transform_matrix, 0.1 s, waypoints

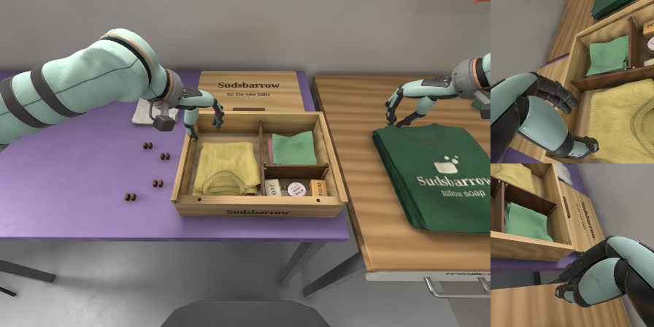R 506 -324 181, 0 0 -100, 70 71 0, 4, tips 13 31 105, 18 48 106, 3 48 105. L 493 83 170, 0 -1 -100, -68 74 0, 45, tips 13 -10 105, 18 -68 106, 3 -68 106. Base. Head 0 45. Camera 153 -1 514, 59 0 -81, 0 -100 0
right matrix: -0.711 0.704 -0.004 0.506 0.704 0.711 0.002 -0.324 0.004 -0.001 -1.000 0.181; gripper: 0.004; thumb: 0.013 0.031 0.105; index: 0.018 0.048 0.106; middle: 0.003 0.048 0.105
left matrix: -0.736 -0.677 -0.003 0.493 -0.677 0.736 -0.009 0.083 0.009 -0.005 -1.000 0.170; gripper: 0.045; thumb: 0.013 -0.010 0.105; index: 0.018 -0.068 0.106; middle: 0.003 -0.068 0.106
base: 0.000 0.000 0.000
head: 0.000 0.786

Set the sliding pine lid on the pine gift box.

right matrix: -0.713 0.701 -0.001 0.506 0.701 0.713 -0.002 -0.324 -0.001 -0.002 -1.000 0.181; thumb: 0.013 0.030 0.105; index: 0.018 0.047 0.106
left matrix: -0.776 -0.631 -0.004 0.510 -0.631 0.776 -0.002 0.133 0.005 0.001 -1.000 0.175; gripper: 0.046; middle: 0.003 -0.067 0.106
base: 0.001 0.000 0.000
head: 0.015 0.783
